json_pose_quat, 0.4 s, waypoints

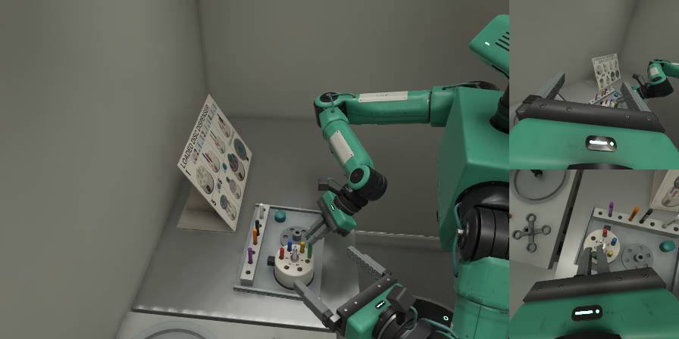R 431 144 966, 55 34 -76, 53 -85 1, 11. L 357 428 1217, 80 -59 -7, -60 -80 -3, 110. Base. Camera 330 859 1777, 26 -73 -63, -95 -31 -2
{"right": {"position": [0.431, 0.144, 0.966], "rotation": [0.092, -0.902, -0.260, -0.331], "gripper": 0.011}, "left": {"position": [0.357, 0.428, 1.217], "rotation": [0.204, 0.691, -0.239, 0.651], "gripper": 0.110}, "base": [0.000, 0.000, 0.000]}

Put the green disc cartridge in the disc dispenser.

{"right": {"position": [0.434, 0.144, 0.955], "gripper": 0.009}, "left": {"rotation": [0.203, 0.691, -0.239, 0.651]}}
